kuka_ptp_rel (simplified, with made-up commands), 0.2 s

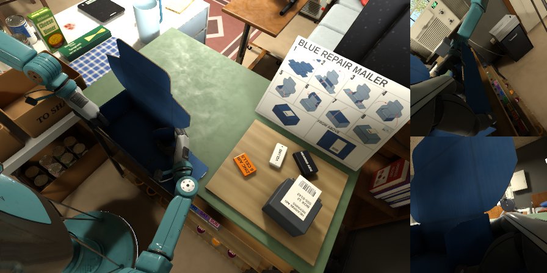R joints 19 23 -26 77 120 -31 -42, 520 -93 16, 12 89 -44, 93 6 37, 45, tips 25 19 124, 21 80 126, 4 78 125. L joints 88 47 -113 113 78 -28 -17, 401 111 31, 7 0 -100, -15 99 -1, 6, tips 31 -42 123, 19 -62 123, 5 -64 125. Torso joints 335. Base. Camera 244 -395 720, 45 24 -86, 59 -80 9

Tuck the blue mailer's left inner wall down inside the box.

R: PTP_REL {A1 -0.01, A2 -0.01, A3 0.04, A4 -0.04, A5 0.03, A6 -0.06, A7 -0.05}
R: GRIP(49.9)
L: PTP_REL {A1 0.12, A2 0.42, A3 -0.07, A4 0.11, A5 0.51, A6 -0.01, A7 -0.67}
L: GRIP(31.6)
L: SET_thumb({thumb_x -6.2, thumb_y 16.5, thumb_z 0.3})
L: SET_index({index_x 0.8, index_y -13.8, index_z 1.7})
L: SET_middle({middle_x 0.0, middle_y -8.7, middle_z 0.3})
